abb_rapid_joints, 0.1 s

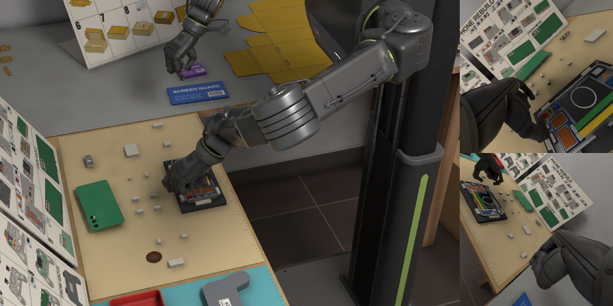R joints -6 80 -17 135 45 -49 36, 390 -268 127, 0 0 -100, 93 37 0, 0, tips 18 37 68, 15 40 104, 6 36 63, -9 34 55, -19 33 50. L joints 87 27 -127 111 27 -59 113, 472 64 40, -1 -6 -100, -100 7 1, 23, tips 13 -15 91, 13 -64 92, 6 -37 61, -8 -34 52, -18 -33 49. Torso joints 817. Base. Camera 749 1248 1084, -24 -75 -61, -95 31 0
T_ROB_R: MoveAbsJ [-5.6,79.8,-17.4,135.4,45.3,-49.4,35.8], vmax, fine, tool0;
T_ROB_R: g_MoveTo 0.0;
T_ROB_R: Set_thumb [17.8,36.9,67.7];
T_ROB_R: Set_index [14.8,39.7,104.1];
T_ROB_R: Set_middle [5.6,36.4,62.7];
T_ROB_R: Set_ring [-8.6,33.8,55.5];
T_ROB_R: Set_little [-18.5,32.6,50.2];
T_ROB_L: MoveAbsJ [86.9,27.0,-127.5,111.0,26.7,-58.6,112.9], vmax, fine, tool0;
T_ROB_L: g_MoveTo 22.8;
T_ROB_L: Set_thumb [13.4,-15.0,91.3];
T_ROB_L: Set_index [13.4,-64.0,91.6];
T_ROB_L: Set_middle [5.6,-36.8,60.9];
T_ROB_L: Set_ring [-8.3,-34.1,52.1];
T_ROB_L: Set_little [-18.0,-33.0,48.9];
Set_torso [816.7];
Set_base [0.0,0.0,0.0];

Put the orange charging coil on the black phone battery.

T_ROB_R: MoveAbsJ [-5.7,79.8,-17.5,135.2,45.2,-49.2,35.7], vmax, fine, tool0;
T_ROB_R: Set_thumb [17.7,37.0,67.7];
T_ROB_R: Set_index [14.8,39.6,104.5];
T_ROB_R: Set_middle [5.7,35.9,62.8];
T_ROB_R: Set_ring [-8.6,33.8,55.4];
T_ROB_R: Set_little [-18.5,32.6,50.1];
T_ROB_L: MoveAbsJ [87.1,37.3,-126.9,104.6,26.8,-40.8,99.3], vmax, fine, tool0;
T_ROB_L: g_MoveTo 23.8;
T_ROB_L: Set_thumb [13.2,-14.7,91.1];
T_ROB_L: Set_index [13.3,-64.3,91.7];
T_ROB_L: Set_middle [5.6,-36.7,62.2];
T_ROB_L: Set_ring [-8.3,-34.4,53.4];
T_ROB_L: Set_little [-17.9,-33.3,49.2];
Set_torso [817.6];
Set_base [0.0,0.1,0.0];
